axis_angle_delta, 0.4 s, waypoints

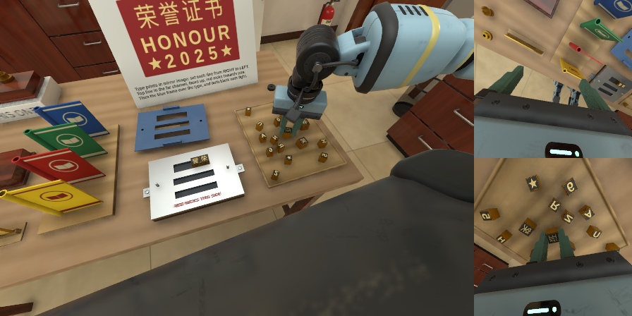R 464 -271 35, 0 0 -100, 51 86 0, 22. L 450 350 233, 0 0 -100, 20 -98 0, 110. Base. Head -20 58. Camera 202 -24 422, 49 -18 -85, -35 -94 0

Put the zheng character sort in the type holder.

right position: 0.0 2.1 3.5; rotation: 0.01 -0.02 -1.00 4.5; gripper: 1.7
left position: 0.0 0.0 0.0
base: 0.0 0.0 0.0
head: 0.1 0.0
